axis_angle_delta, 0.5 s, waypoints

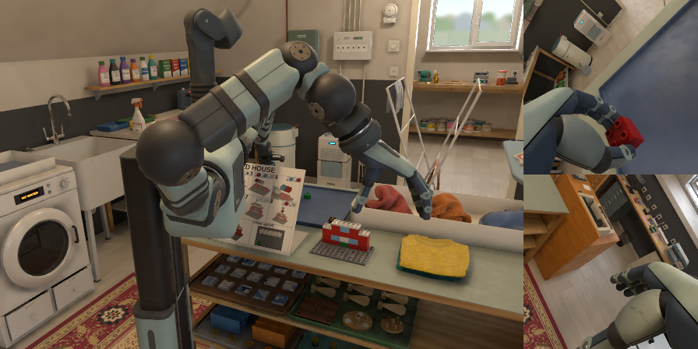R 435 -355 442, 0 0 -100, 100 0 0, 81, tips 13 -10 103, 18 89 104, 3 90 105, -11 90 102. L 131 768 104, -1 0 -100, -11 -99 0, 26, tips 13 -20 104, 20 -59 106, 6 -59 105, -8 -35 48. Base. Camera 311 -975 701, -12 94 -31, 99 12 -2

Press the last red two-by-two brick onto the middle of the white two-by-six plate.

right position: 0.0 0.0 0.0
left position: 9.5 -7.8 3.0; rotation: -0.13 -0.16 -0.98 1.6; gripper: 1.2; thumb: 0.2 -1.8 -0.5; index: -0.1 1.1 -0.3; middle: -0.1 0.9 -0.3; ring: 0.0 -0.1 -0.1
base: 0.0 0.0 0.0
